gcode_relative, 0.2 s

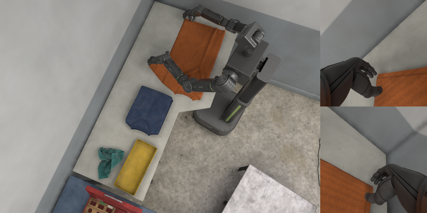R 640 -334 855, 0 0 -100, 100 -3 0, 32, tips 12 18 104, 18 62 105, 3 62 105, -11 62 102, -24 64 92. L 664 164 858, 4 0 -100, -98 -18 -4, 31, tips 12 -18 105, 17 -61 106, 4 -62 105, -10 -62 102, -23 -64 92. Base. Camera 67 918 2825, 17 -22 -96, -85 -53 -3

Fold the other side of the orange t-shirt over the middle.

T1 G91 G1 X2.6 Y-1.4 Z-9.6 A0.0 B0.0 C0.0 S32.6
T2 G91 G1 X8.1 Y0.9 Z-11.1 A-0.3 B1.2 C2.4 S32.0
